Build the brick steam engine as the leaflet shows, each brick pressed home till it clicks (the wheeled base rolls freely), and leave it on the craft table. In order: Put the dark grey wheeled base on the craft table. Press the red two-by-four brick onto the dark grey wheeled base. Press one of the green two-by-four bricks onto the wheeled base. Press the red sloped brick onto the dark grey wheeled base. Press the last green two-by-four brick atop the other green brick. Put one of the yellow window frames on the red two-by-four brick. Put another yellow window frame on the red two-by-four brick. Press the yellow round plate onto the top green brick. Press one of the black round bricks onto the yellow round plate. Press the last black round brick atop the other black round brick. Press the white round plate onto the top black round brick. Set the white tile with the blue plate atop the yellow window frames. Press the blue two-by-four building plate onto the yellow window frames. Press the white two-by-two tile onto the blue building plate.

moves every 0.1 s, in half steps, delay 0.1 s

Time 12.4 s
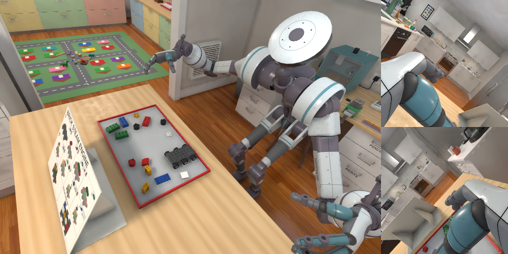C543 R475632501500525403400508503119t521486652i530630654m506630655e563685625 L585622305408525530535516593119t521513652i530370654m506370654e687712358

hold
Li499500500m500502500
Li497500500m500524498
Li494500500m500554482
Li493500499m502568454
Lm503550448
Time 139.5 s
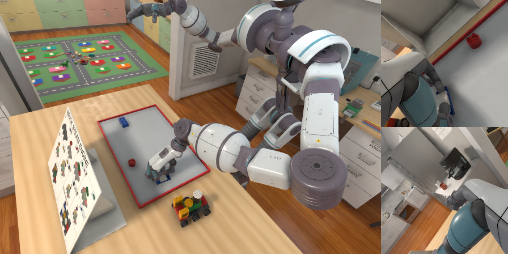C543 R447581534474525407404508528119t521486652i530630654m506630655e564636630 L493692372509599488584499555014t524466634i526420635m509444579e590600319

L502524500t502480491i503518492
L502526498t503478490i504519491
Li504520491
L502522498
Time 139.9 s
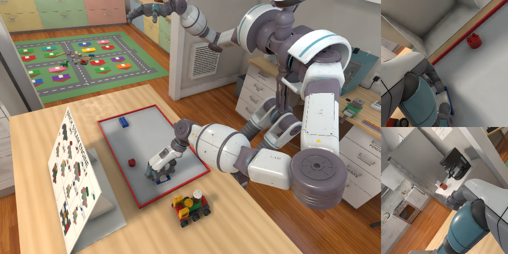C543 R448581534474525407404508528119t521486652i530630654m506630655e564636630 L492693372508599488584500555014t524467634i526421635m509444579e590600320

L500516500t502478490
L500508500
L500502500
L500492500500500498500e496488498
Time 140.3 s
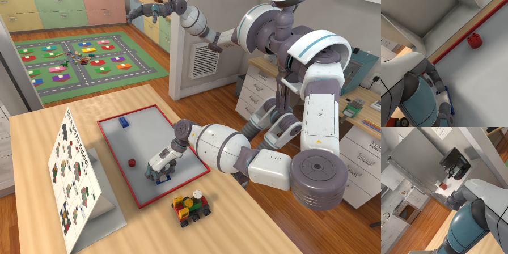C543 R448581534474525407404508528119t521486652i530630654m506630655e564636630 L493693372508599488583500555014t525466634i528421635m509444579e591600319

L500482502
L500478500t502479490i502518490
Lt501483492i501514492m500500499
Lt501488495i500510495m500499498
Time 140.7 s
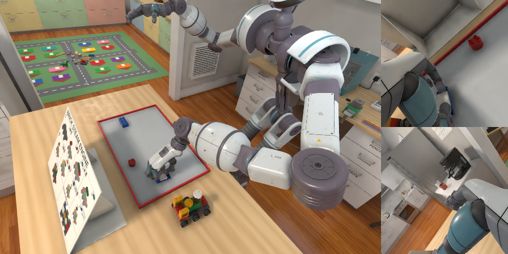C543 R447581534474525407404508528119t521486652i530630654m506630655e564636630 L492690372509599488583499555013t525467635i528422636m509444579e590598319

Lt501489495i500509495m500500499
hold
L500494500500502500500m500500501
L502466500500512500500
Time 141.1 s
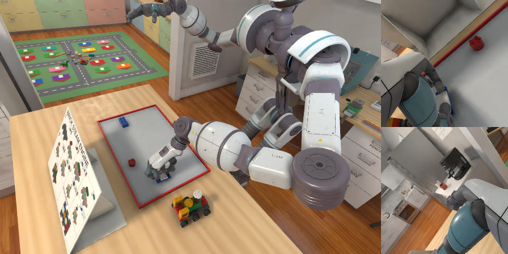C543 R447581534474525407404508528119t521486652i530630654m506630655e564636630 L493689372509599488583499555014t525467635i526421635m509444577e591598319

L503436494502528502500
L510414483504550502500t501488495i502511495e579446469
L521412472504568502500t500488495e609436464
L526424459504574502500t500486494i502513494
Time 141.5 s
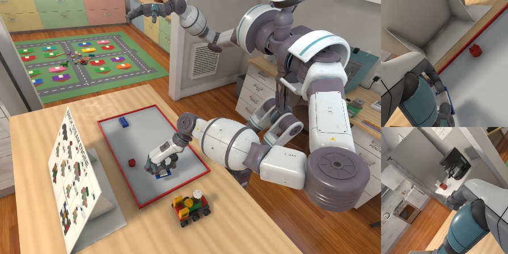C543 R447581534474525407404508528119t521486652i530630654m506630655e564636630 L493679371506599488592499539014t525467634i526421635m509444578e599592315

L531444454506572501500t501484493i503514493
L529462451506566499500t502482492i503516492
L527476451506558499500t502480491i503518491e576468492
L525486453506552499500t502478489i503520489e558472496
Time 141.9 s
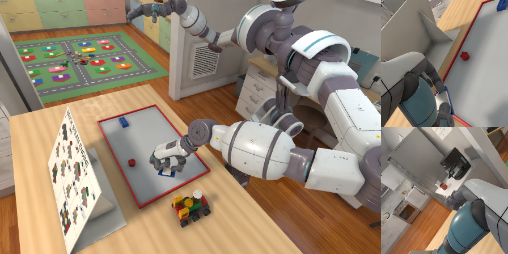C543 R448581534474525407404508528119t521486652i530630654m506630655e564636630 L499667363500599489600499491014t524466634i527421635m509444578e620583311

L525490453506550499500
L525494453504550500500
L527500453504548498500
L527502453504548498500
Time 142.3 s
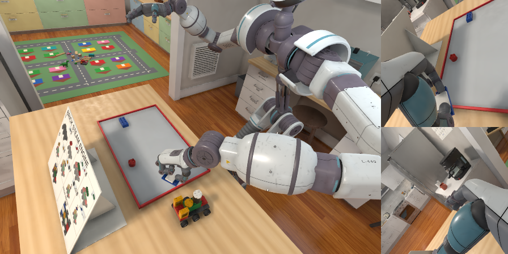C543 R447581534474525407404508528119t521486652i530630654m506630655e564636630 L504664354497600492590499456014t524466634i526421635m509444578e631579310

L528504447504550498500
L534506440504552498500
L535508438504552496500e500520500
L532520446504540496500e498522500
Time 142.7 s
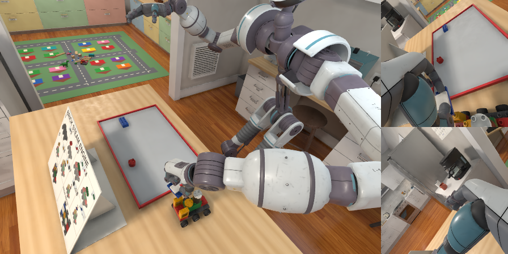C543 R447581534474525407404508528119t521486652i530630654m506630655e564636630 L510665344495600495570500428014t524466634i526421635m509444578e634581310

L525530457504526496500
L513520474
L505510491500504498500
Lt502480491i503518491
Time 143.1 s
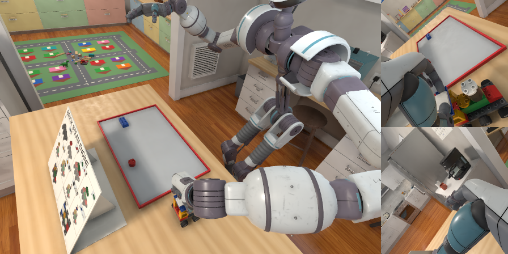C543 R447581534474525407404508528119t521486652i530630654m506630655e564636630 L515668335496600498554501416014t524466634i526421635m509444578e634584310

Lt501484493i502515493
Lt501488495i502511495m500500499
L500504500500498496500t501490495i502510495
L502506500501498492500
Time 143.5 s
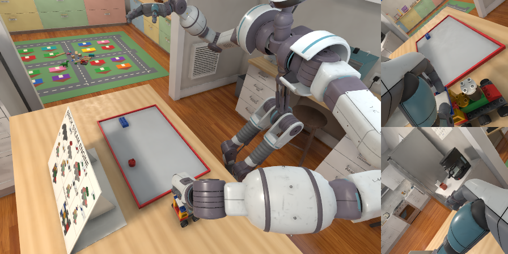C543 R447581534474525407404508528119t521486652i530630654m506630655e564636630 L515669335496600498554500416014t524466634i526421636m509444578e634584310

L500508500503498492500m500500501
L500508500
L498506500
L500504500
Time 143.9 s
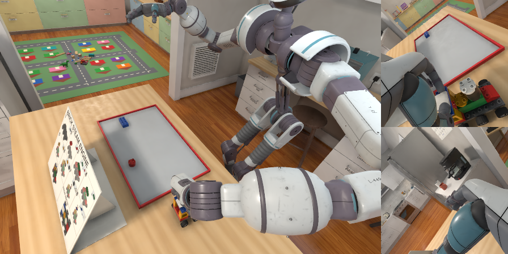C543 R447581534474525407404508528119t521486652i530630654m506630655e564636630 L515670335501600499555499416014t524466634i527421635m509444578e632584310

L500504500
L500506500
L498508500
L500508500
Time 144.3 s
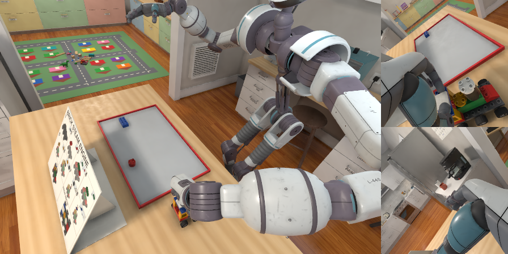C543 R447581534474525407404508528119t521486652i530630654m506630655e564636630 L515671335500600499555499416014t524466634i527421635m509444578e632585310

L500512502t501487495i502512495
L500518502500500498500t501485494i502514494
L500522500t501483493i502516492
L500522500t502481492i503518491
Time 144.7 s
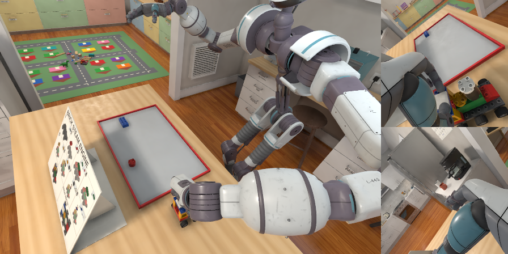C543 R447581534474525407404508528119t521486652i530630654m506630655e564636630 L515672335501600499555499416014t524466634i527421635m509444578e631585310

L502524500t503479491i504520490
Lt503478490
hold
hold
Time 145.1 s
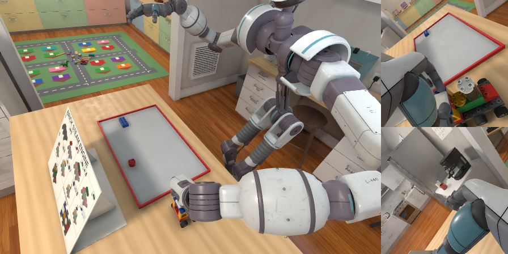C543 R448581534474525407404508528119t521486652i530630654m506630655e564636630 L515672335501600499555499416014t524466634i527421635m509444578e631585310

hold
hold
L502516502
L502510500
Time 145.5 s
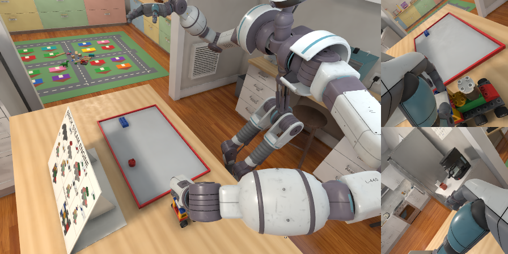C543 R448581534474525407404508528119t521486652i530630654m506630655e564636630 L515672335501600499555499417014t524466634i528421635m509444578e631585310

L500502500
L500496500
L500492500
L500488500
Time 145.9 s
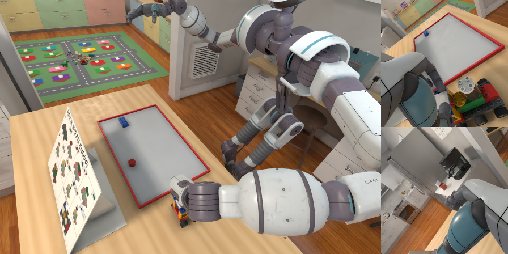C543 R447581534474525407404508528119t521486652i530630654m506630655e564636630 L515672335501600499555498416014t524466634i528421635m509444578e631585310

hold
Lt502482492i501516492
L500500500t502486493i501513494m500500498
Lt501489495i500509496m500500499
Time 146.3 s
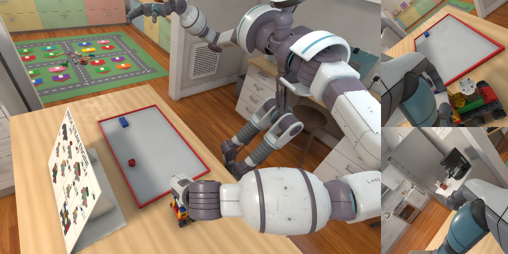C543 R447581534474525407404508528119t521486652i530630654m506630655e564636630 L515670335501600499555498416014t524466635i528421635m509444578e632585310

hold
Lm500500501
hold
hold
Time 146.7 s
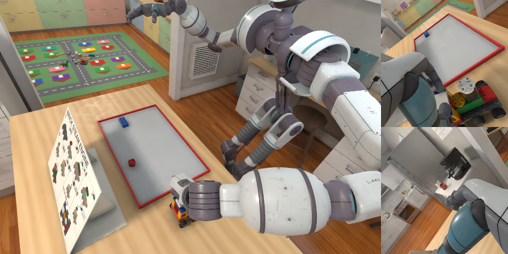C543 R447581534474525407404508528119t521486652i530630654m506630655e563636630 L515670335501600499555498416014t524466634i526421636m509444577e632585310

L500504500
L500508500
L500510500
L500510500
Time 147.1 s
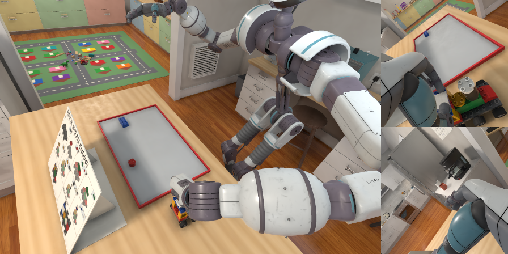C543 R447581534474525407404508528119t521486652i530630654m506630655e564636630 L515671335501600499555498416014t524466634i526421636m509443578e631585310

L500510500
L500512502t501488495i502511495
L500512502t501486494i502513494
Lt502484493i503515493
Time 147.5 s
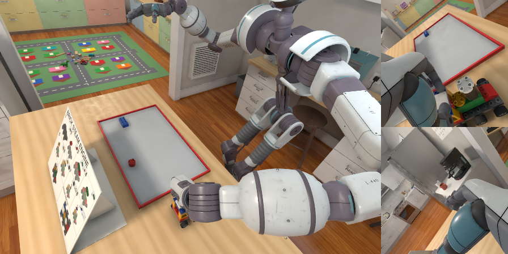C543 R448581534474525407404508528119t521486652i530630654m506630655e564636630 L515672335501600499555499416014t524466634i526421635m509443578e631585310

Lt502482492i503516492
Lt502480491i503518491
Lt502478490i504520490
Lt502479490i504519490
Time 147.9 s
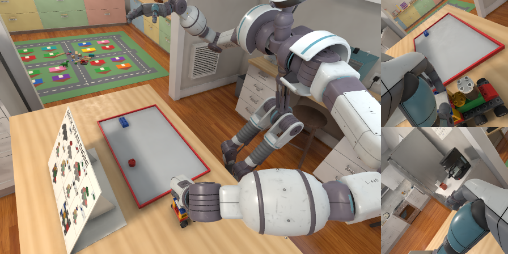C543 R447581534474525407404508528119t521486652i530630654m506630655e564636630 L515672335501600499555499416014t524466634i526421635m509443578e631585310

L500508502t501490496i502510496
L500502502t499500500i499500500
L500500500t499501500i499499500
L498500500i499498500
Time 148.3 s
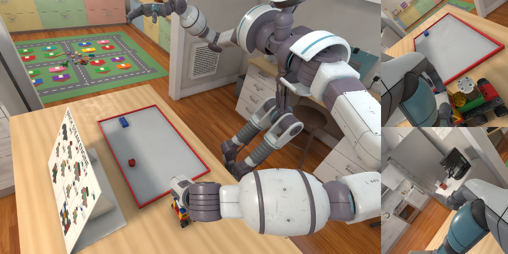C543 R447581534474525407404508528119t521486652i530630654m506630655e564636630 L515672335501600499555498416014t524467634i527421635m509443578e631585310

Lt500502500
L500498502t500502500i499497500
Lt500506500i499494500m500501502
Lt500508501i498490500m500501507
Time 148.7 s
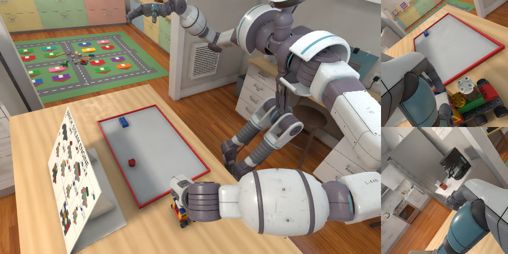C543 R447581534474525407404508528119t521486652i530630654m506630655e564636630 L515672335501600499555498416017t524469634i526419635m509443578e631585310

L500490498t500506500i499492500
L498474496t501500499i500498500m500501512
L496470496500502500500t501492499i501507500m500501509e500488500
L496486496500504500500t500490499i501511500e496492500
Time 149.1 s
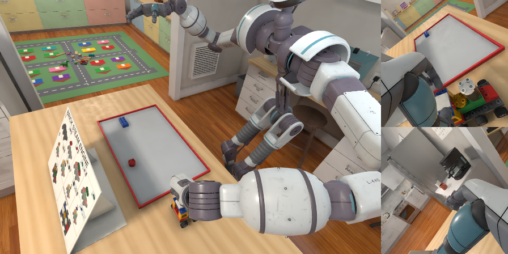C543 R447581534474525407404508528119t521486652i530630654m506630655e564636630 L515669335501600499555498416027t524475634i525410635m509445586e632585310

L496502496t500489499i501512500e488496499
L496510496502504500500t500492500i502511500
L493506495t500494500i501505500
L493502493500504502500t500495500i501505500
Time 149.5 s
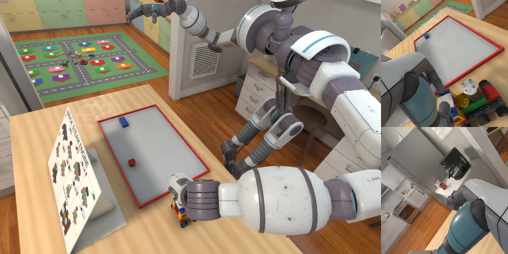C543 R447582534474525407404508528119t521486652i530630654m506630655e564636630 L514668334501600499553499415011t524465633i526422636m509446592e630584310

L495506494t500494500i500502500
L496506496500504500500t500503499i500503499
L496504498t500496497i501509496m500500498
Lt500500499i500501500m500500501
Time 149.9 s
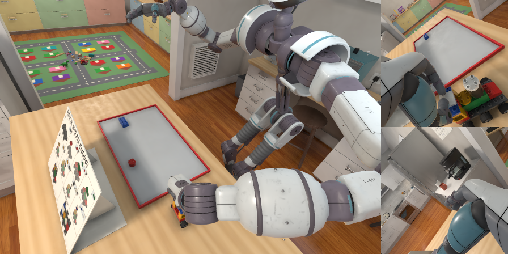C543 R447581534474525407404508528119t521486652i530630654m506630655e563636630 L513669333500600499551499414001t524458634i527428635m509446592e629584310

Lt500496501i500498501
Lt500499500i500498501m500500501
Lt500498501i500498501
L500502500
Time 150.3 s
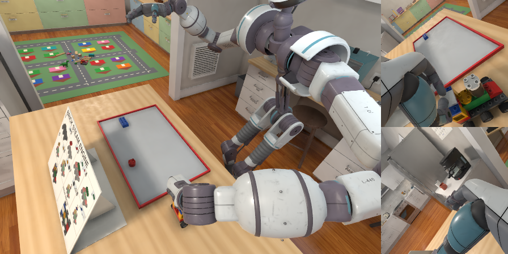C543 R447581534474525407404508528119t521486652i530630654m506630655e563636630 L513669333500600500550499413000t524457633i527429635m509446593e628585310

L504508502
L508512503
L508514503
L504510502
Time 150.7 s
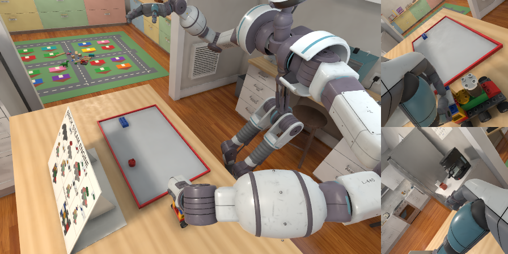C543 R447581534474525407404508528119t521486652i530630654m506630655e563636630 L514671333500600499550499413000t524455633i527429635m509446593e629585310

L502512502
L500516500502500500500i499499500
L500520500
L500522498
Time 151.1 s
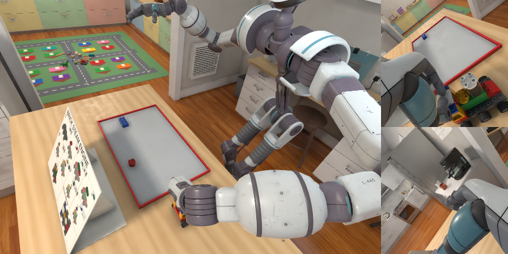C543 R447581534474525407404508528119t521486652i530630654m506630655e563636630 L514671334500600500550500414000t524455632i527429634m509446593e629585310

L500524498i499498502
L500528500
Lt500499500i500500501
L502526498t500496499i500503500m500500496
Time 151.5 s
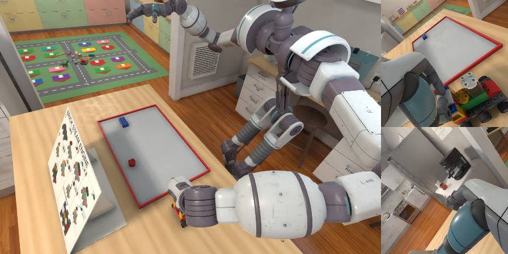C543 R448581534474525407404508528119t521486652i530630654m506630655e563636630 L514672334500600500550500414000t524455632i527430633m509446593e628586310

L502520498t501493498i501505499
L502512496t501493498i501506499m500500496
L502506496m500500496
L501500494t500498500i500502501m500500496
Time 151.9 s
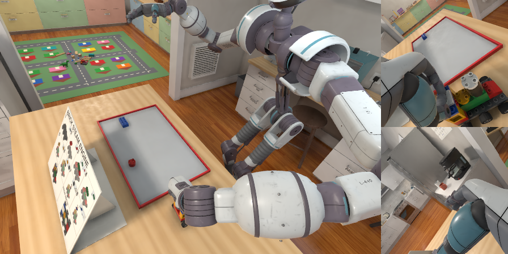C543 R447582534474525407404508528119t521486652i530630654m506630655e564636630 L514672334500600501550500413000t525450630i528433631m509446588e628586310

L502498496t500500501i500500502m500500496
L502492498t500501501i500498502m500500496
L500484500t500505502i499495502m499500507
L500478500i499495502
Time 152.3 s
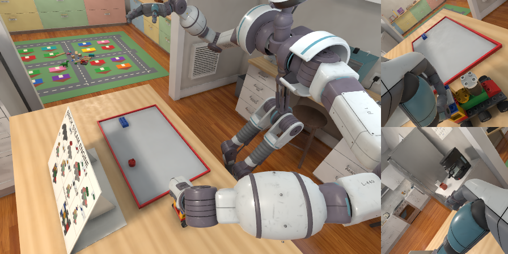C543 R447581534474525407404508528119t521486652i530630654m506630655e563636630 L514672334500600500550500413000t525450631i528433633m509446584e629586310

L500484500
hold
Lm500500502
hold
hold
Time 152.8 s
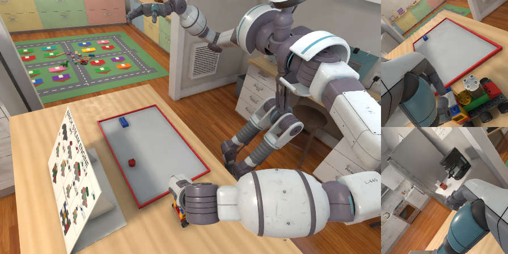C543 R447581534474525407404508528119t521486652i530630654m506630655e563636630 L514668334500600500550500413000t525455633i527428635m508446593e630585310

L500486500t499504500i499497500
L500464500t500507500i499493500
L502432502497500506500t500511500i499490500e522478500
L507408505491500513500t500512502i499489500
L518392514488500519500t500512502i499489500
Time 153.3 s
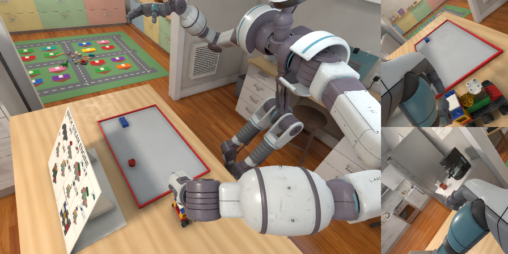C543 R447581534474525407404508528119t521486652i530630654m506630655e564636630 L514662334499600500550500413007t524461633i526422635m508446593e632583310

L535392522485500526500t500510501i499491500
L555412540483500530500t500506499
L577448558483500530500
L579486562489500523500
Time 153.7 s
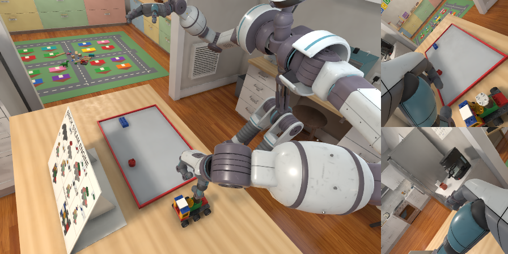C543 R447581534474525407404508528119t521486652i530630654m506630655e564636630 L517643337485598491550500414025t524473634i525411635m508446593e649579311

L564512549494500515500
L536518530499502506500
L513514513500502502500
hold
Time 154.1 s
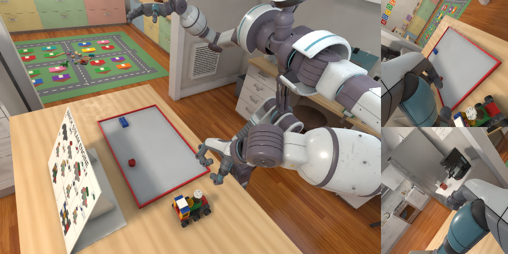C543 R448581534474525407404508528119t521486652i530630654m506630655e564636630 L531640347471594482551500414027t524475633i525409636m508446593e666579315

hold
hold
L500500500
hold
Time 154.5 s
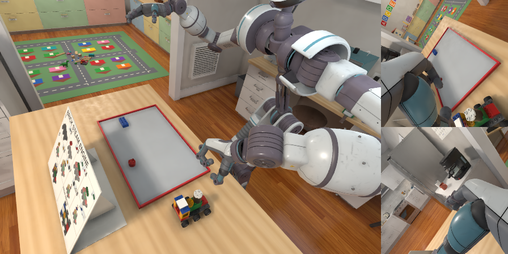C543 R447581534474525407404508528119t521486652i530630654m506630655e564636630 L532641348470594483550500413027t524475633i525409635m508446593e667579315

hold
hold
hold
hold
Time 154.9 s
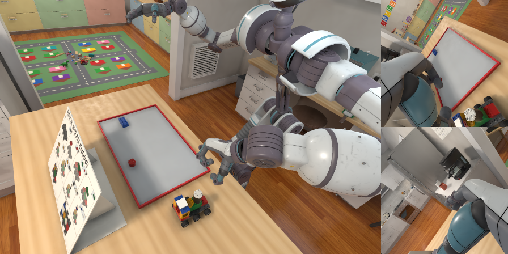C543 R447581534474525407404508528119t521486652i530630654m506630655e564636630 L532641348470594483550500413027t524475633i525409636m508446593e667579315

hold
hold
hold
hold
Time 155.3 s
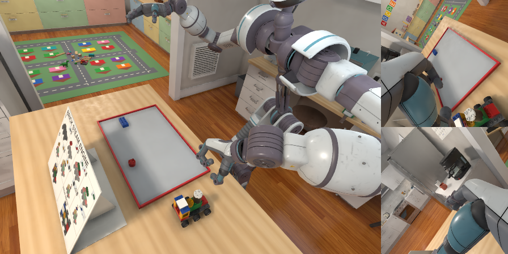C543 R447581534474525407404508528119t521486652i530630654m506630655e564636630 L532641348470594483550500413027t524475633i525409636m508446593e667579315

hold
hold
hold
hold
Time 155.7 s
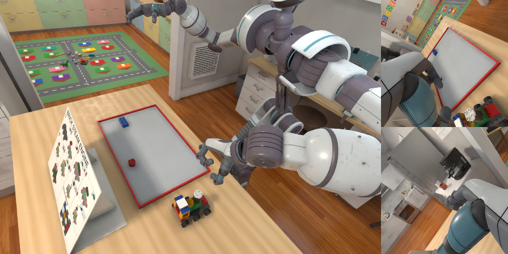C543 R447581534474525407404508528119t521486652i530630654m506630655e564636630 L532641348470594483550500413027t524475633i525409635m508446593e667579315

done
